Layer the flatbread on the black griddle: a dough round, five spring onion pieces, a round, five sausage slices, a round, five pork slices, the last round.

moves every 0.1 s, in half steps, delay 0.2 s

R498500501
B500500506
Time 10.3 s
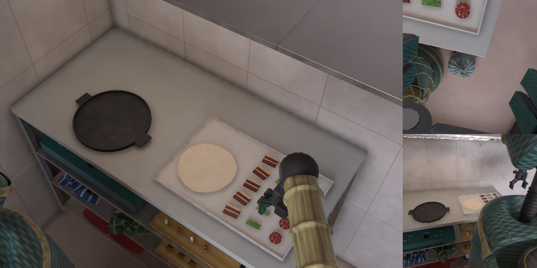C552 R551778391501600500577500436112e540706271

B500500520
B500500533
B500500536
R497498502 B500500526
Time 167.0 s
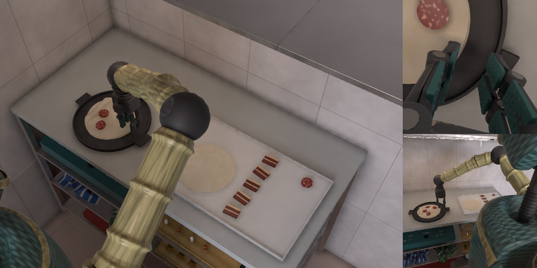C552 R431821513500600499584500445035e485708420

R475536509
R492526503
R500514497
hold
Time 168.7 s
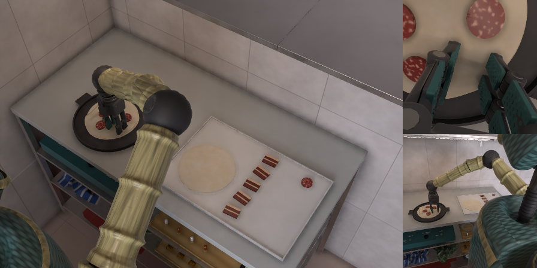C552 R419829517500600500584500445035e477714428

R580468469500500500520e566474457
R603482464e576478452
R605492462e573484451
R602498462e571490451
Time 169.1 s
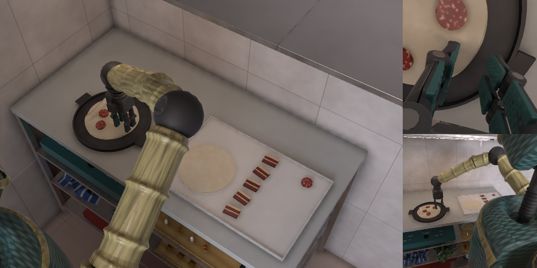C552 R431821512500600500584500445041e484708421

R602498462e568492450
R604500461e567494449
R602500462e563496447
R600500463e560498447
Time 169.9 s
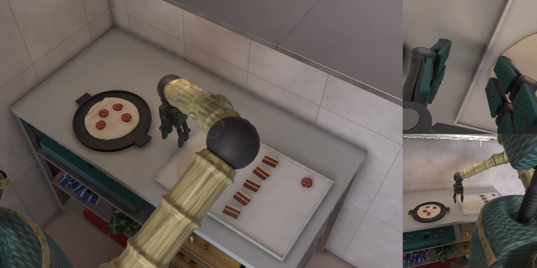C552 R477820496500600500584500446055e514705398

R602500462e550506444
R602500462e546508445
R603498464500500500500e543508444
R600500463e541512446
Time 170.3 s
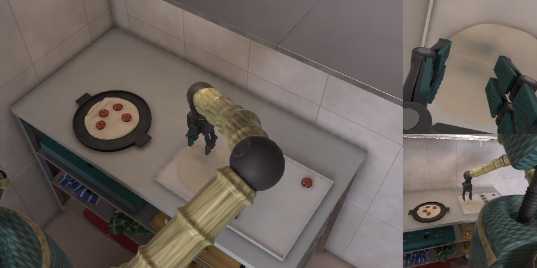C552 R500820487500600500584500445055e526706386

R602500462e540514447
R602502462e537514446
R602500465e534514449
R602500465e531516451
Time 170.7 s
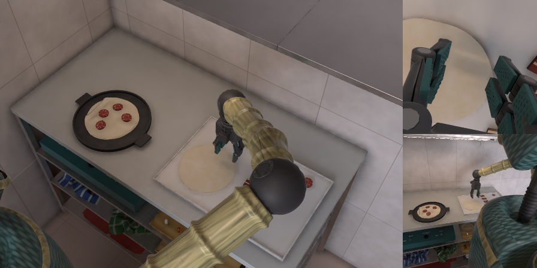C552 R522820479500600500584500446055e535709373

R602500462e529518452
R602500462e527518454
R602498465e526518458
R602498465e524520462
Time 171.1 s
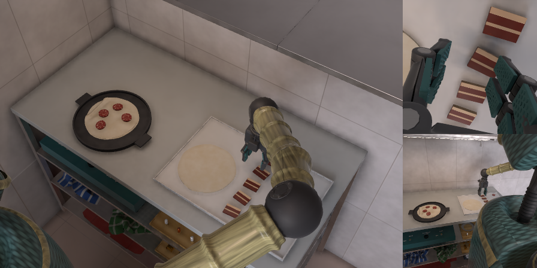C552 R545820471500600500584500446055e542713362

R602500462e520520464
R600502463e518522468
R594506465e518526474
R581514471
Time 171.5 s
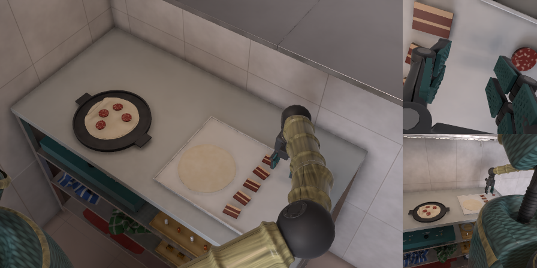C552 R567820462500600500584500446055e548717353

R561520478
R534522489
R512522496
R500514500
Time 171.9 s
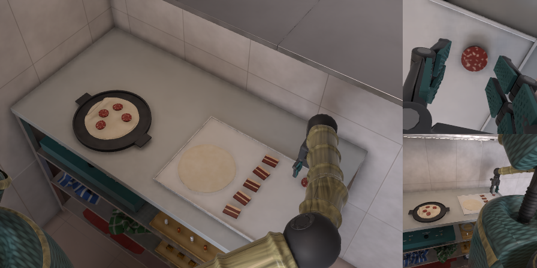C552 R584824456500600500584500445055e551722349

hold
hold
hold
hold
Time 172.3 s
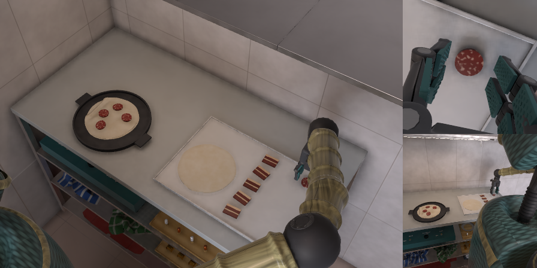C552 R584826456500600500584500445055e551724349

hold
R497498502
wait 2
R499500498
hold
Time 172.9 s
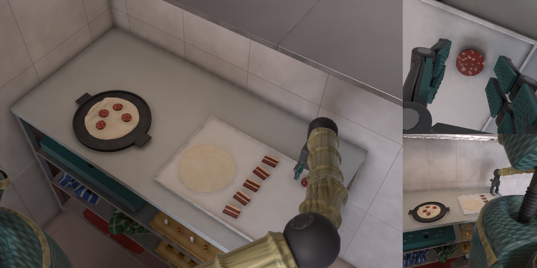C552 R584826457500600500584500445055e551724350

R500504500
R500512500
R500520500
R500522500
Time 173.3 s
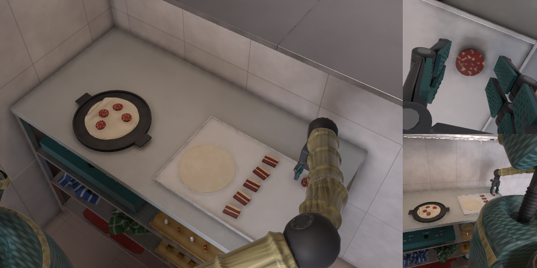C552 R584827456500600500584500445055e551724349

R500518500500500500490
R499512498
hold
hold
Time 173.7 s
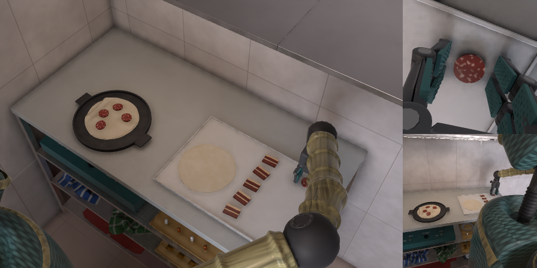C552 R584831456500600500584500446049e551726351

hold
R499504498500500500490
hold
hold
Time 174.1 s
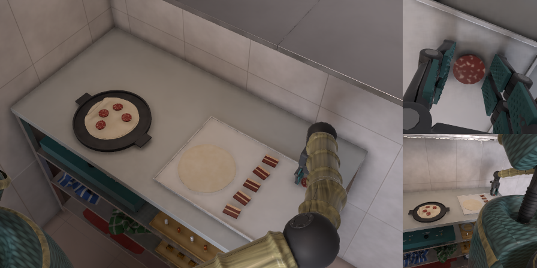C552 R584831456500600500584500446045e551726351

hold
R498500501
R498492501e502504496
R496478501
R491466502
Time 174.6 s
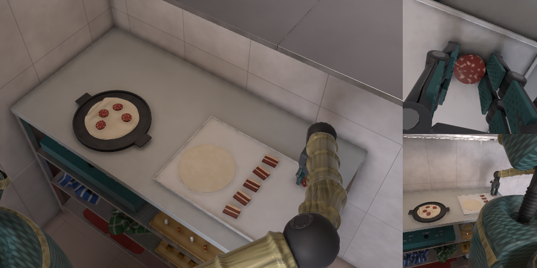C552 R584831456501600500584500446035e551726350

R482460506
R473466511
R477476510
R489490506
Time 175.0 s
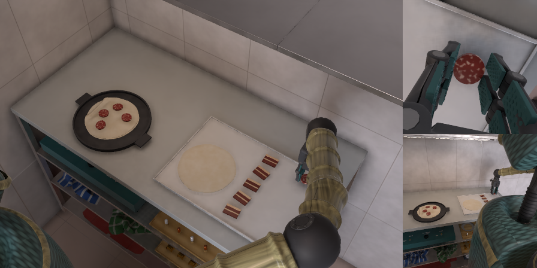C552 R583825457500600500584500446035e551723349

hold
hold
hold
hold
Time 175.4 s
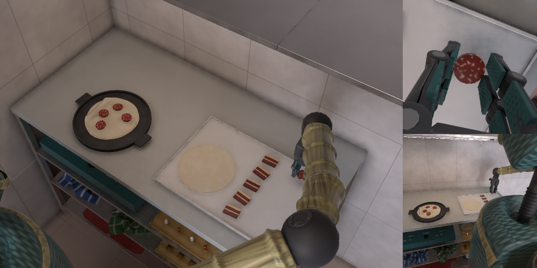C552 R580823458500600500584500445035e550721350

R478496507
R454496515e495492509
R427492526e491486517
R407492533e485480527
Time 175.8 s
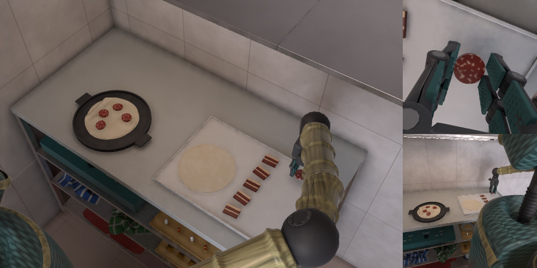C552 R577822459500600500584500446035e550720350

R395492538e480476533
R394494539e476476538
R395494538e474476542
R394494536e473478544
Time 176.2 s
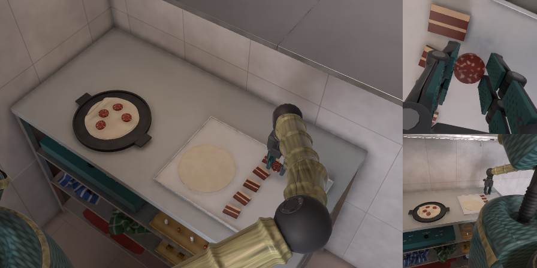C552 R556821467501600500584500446035e546716355

R392496537e471482545
R394498539e469484549
R394498539e467486553
R395498538e463484554
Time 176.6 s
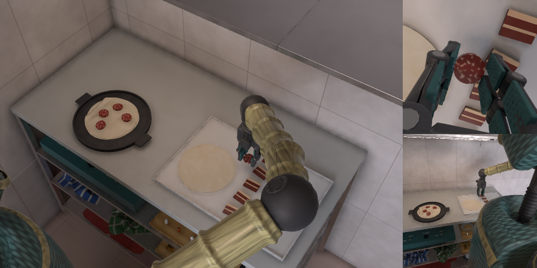C552 R533820475501600500584500446035e540711365

R394500536e461486555
R394498539e460488556
R394500539e457492559
R395500538e454492558
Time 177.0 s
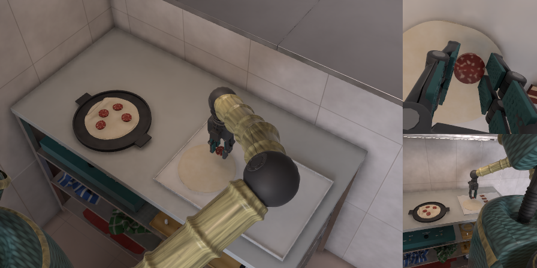C552 R510820484500600500584500445035e532707377

R395498538e451492558
R395498538e448494557
R395500538e445498557
R394500539e443498557
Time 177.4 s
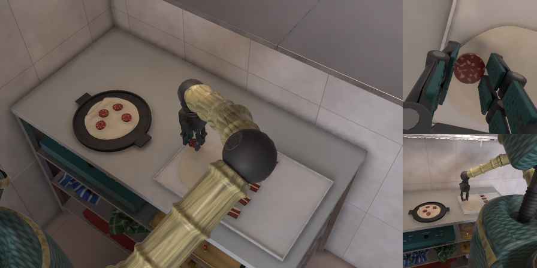C552 R487820492500600500584500446035e522705390

R394498539e440498556
R395498538500500500500e439502555
R395500538e437504553
R395500538e435506553
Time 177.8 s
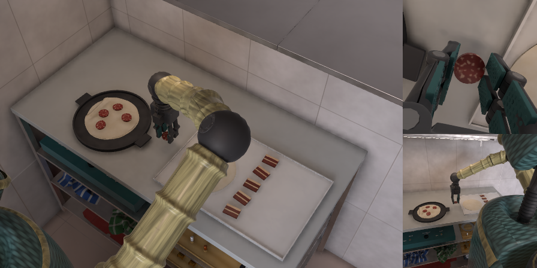C552 R464820501500600500584500445035e509704402

R394500539e433508551
R395502538e431512551
R398504538e431514548
R401510536e431518545
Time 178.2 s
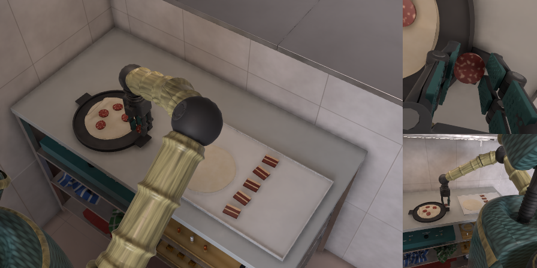C552 R441820509500600500584500446035e494706414

R421524528e442524539
R445534520e459528532
R473534511e477522520
R491528505e493516510
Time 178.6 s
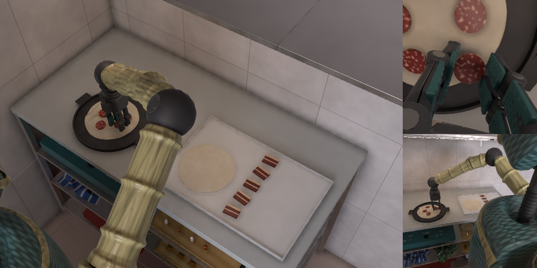C552 R421824516500600499584499446035e480710425

R499516498
hold
hold
hold
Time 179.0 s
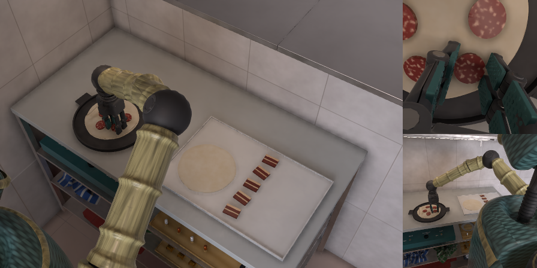C552 R419829517500600500584500446035e477714428

R500500500
hold
hold
R502500499
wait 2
R500500500
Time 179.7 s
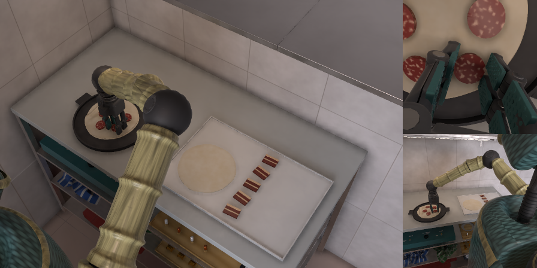C552 R419829517500600500584500446035e477714428

hold
hold
R500500500500500500511
hold
hold
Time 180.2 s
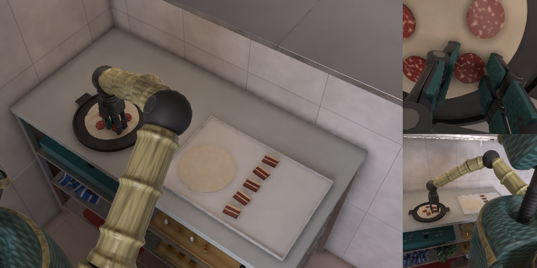C552 R419829517500600500584500446035e477714427

hold
hold
hold
R500482500
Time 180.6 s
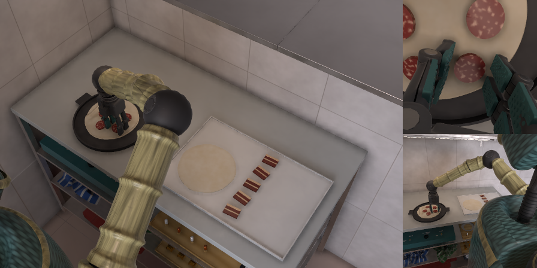C552 R419829517500600500584500446046e477714428

R505464496
R534458482e529470472
R566464464500500500476e557468459
R587478456e569472452
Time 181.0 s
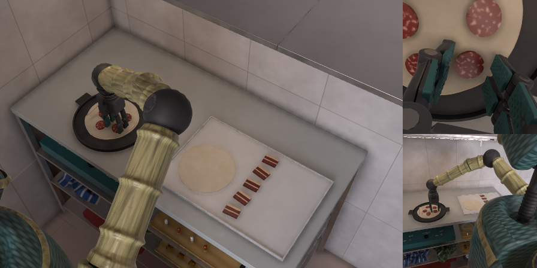C552 R420826517500600500584500446046e477711426

R590490453e569478449
R589498452e568484450
R590498453e565486450
R592500452e564488448
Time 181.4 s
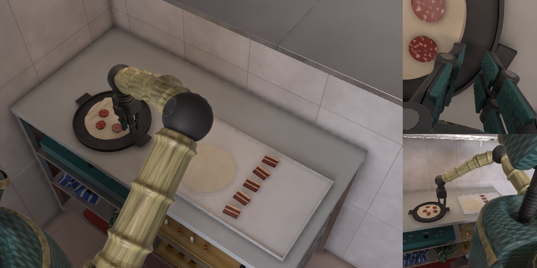C552 R437820508500600501584500446022e491705416

R592500452e561490445
R589498455e559492445
R589500455e559496445
R586502454e554496446
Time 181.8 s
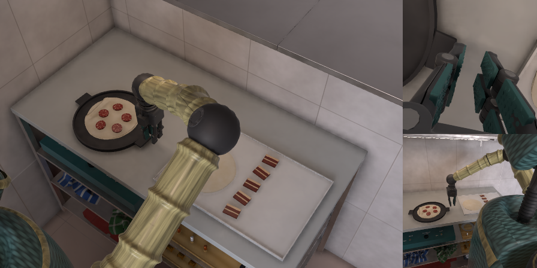C552 R457820497500600500584500446022e505702404

R583502457e548498448
R570506464e540502457
R555508473e530504467
R532514483
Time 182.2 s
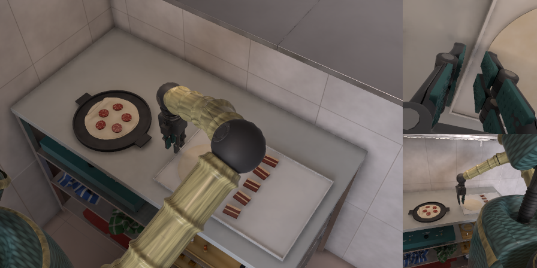C552 R476821487500600500584500446022e517702392

R514516492
R503510498
hold
hold
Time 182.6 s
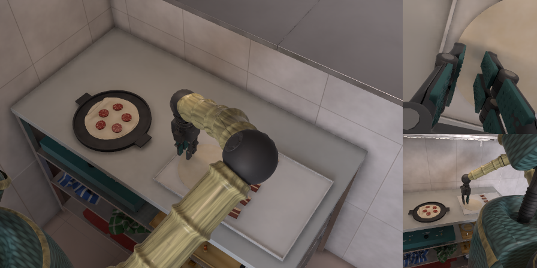C552 R484823483500600500584500446022e522703387

hold
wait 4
R498516501
R498530501
R500532500
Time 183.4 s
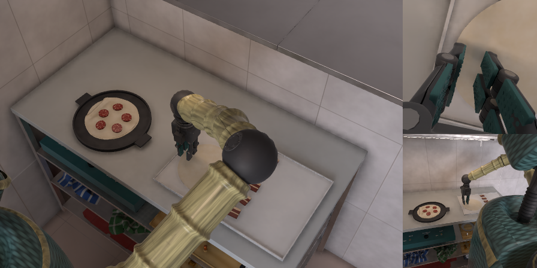C552 R484824483500600500584500445022e522703388

R500524500
R500518500e506514505
R500512500
R500506500
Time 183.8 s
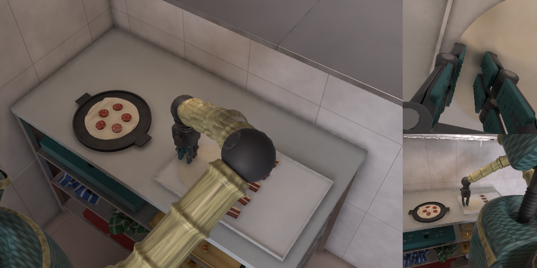C552 R484830483500600500584500445022e521705390

R500506500500500500490
R500506500500500500490
R500506500500500500491
R500506500500500500494
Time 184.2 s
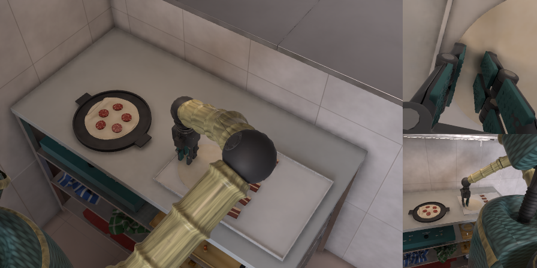C552 R484831483500600500584500445018e522706390

hold
R500504500498500501497
hold
R499504498500500500500
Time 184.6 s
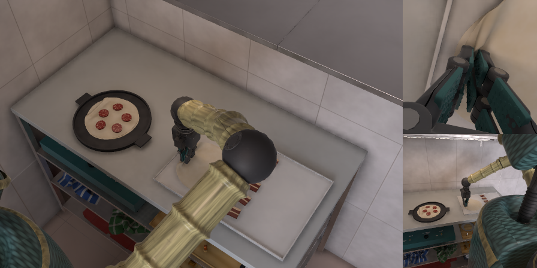C552 R484831484500600500584500445005e522706390

hold
hold
R500504500500500500508
hold
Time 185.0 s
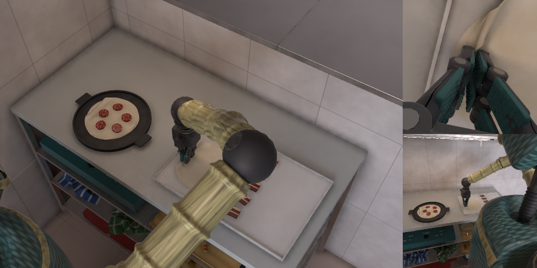C552 R484831483500600500584500445004e522706390

hold
hold
hold
R494484502
R489462506
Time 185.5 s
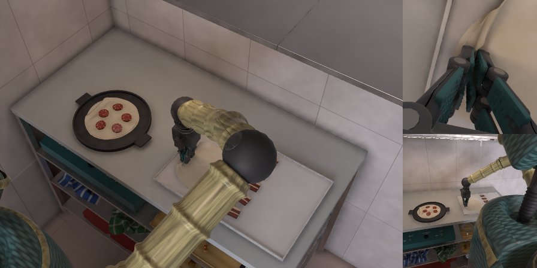C552 R484831484500600500584500445004e522706390

R481436512e488472491
R475418517e485468491
R467414523e478466497
R456418529e470468508
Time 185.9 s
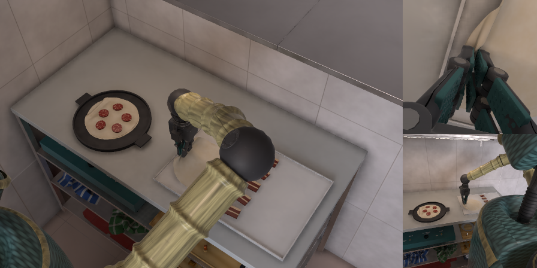C552 R481821485500600500584500445004e520703389

R446426534e463474518
R439434539e457476526
R438440540e455480530
R436438542e455482530
